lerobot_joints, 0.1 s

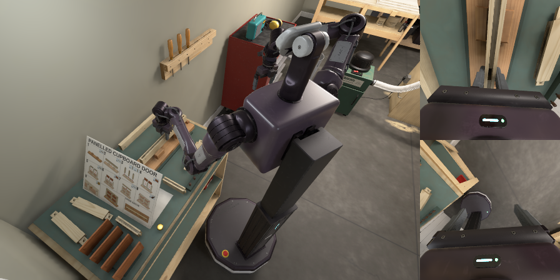R joints -32 132 33 118 -66 27 147, 431 -277 328, 0 0 -100, 0 -100 0, 110. L joints 18 10 -6 85 46 -106 78, 518 303 98, 0 0 -100, -87 -50 0, 22. Torso joints 858. Base. Camera -297 526 1050, 54 -35 -76, -50 -87 5
{"right_j1.pos": -32.2, "right_j2.pos": 132.3, "right_j3.pos": 33.4, "right_j4.pos": 117.6, "right_j5.pos": -66.5, "right_j6.pos": 27.2, "right_j7.pos": 147.1, "right_grip.pos": 100, "left_j1.pos": 17.5, "left_j2.pos": 10.1, "left_j3.pos": -5.9, "left_j4.pos": 84.7, "left_j5.pos": 46.0, "left_j6.pos": -106.1, "left_j7.pos": 77.8, "left_grip.pos": 20, "t1.pos": 857.8, "forward.pos": 0.0, "left.pos": 0.0, "turn_left.pos": 0.0}

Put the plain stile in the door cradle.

{"right_j1.pos": -32.2, "right_j2.pos": 132.3, "right_j3.pos": 33.3, "right_j4.pos": 117.6, "right_j5.pos": -66.5, "right_j6.pos": 27.2, "right_j7.pos": 147.1, "right_grip.pos": 100, "left_j1.pos": 17.3, "left_j2.pos": 8.8, "left_j3.pos": -4.8, "left_j4.pos": 83.1, "left_j5.pos": 46.0, "left_j6.pos": -103.7, "left_j7.pos": 76.9, "left_grip.pos": 0, "t1.pos": 857.8, "forward.pos": 0.0, "left.pos": 0.0, "turn_left.pos": 0.0}
